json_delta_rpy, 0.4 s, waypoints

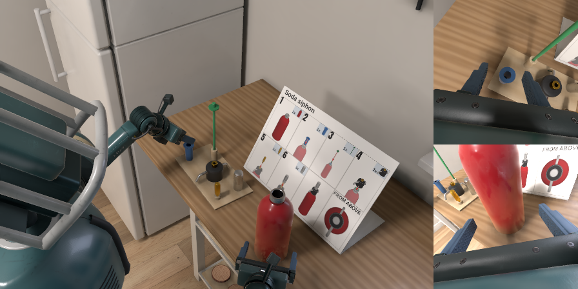R 498 113 99, 47 82 -32, 87 -50 1, 110. L 372 588 113, 58 37 -73, 53 -85 0, 61. Base. Camera 210 -507 1075, 18 72 -67, 97 -24 0

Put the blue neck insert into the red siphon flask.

{"right": {"position": {"x": 31.8, "y": 62.8, "z": -28.5}}, "left": {"position": {"x": 12.1, "y": -1.7, "z": -28.8}, "grip": 0.46}, "base": {"forward": -0.1, "left": 0.2, "turn_left": 0.0}}
